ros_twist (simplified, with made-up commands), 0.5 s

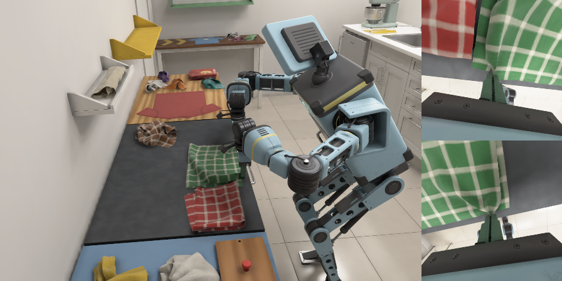R 474 -88 834, 1 6 -100, -5 -100 -6, 2. L 487 173 835, 0 -8 -100, -4 -100 8, 2. Base. Camera 662 1332 1600, -4 -88 -46, -100 6 -4

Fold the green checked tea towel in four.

right_twist: {linear: {x: -0.003, y: -0.001, z: -0.024}, angular: {x: -0.06, y: 0.00, z: 0.00}}
right_gripper: {position: 0.000}
left_twist: {linear: {x: -0.004, y: -0.002, z: -0.023}, angular: {x: 0.05, y: 0.00, z: 0.00}}
left_gripper: {position: 0.000}
cmd_vel: {linear: {x: 0.000, y: 0.000}, angular: {z: 0.000}}
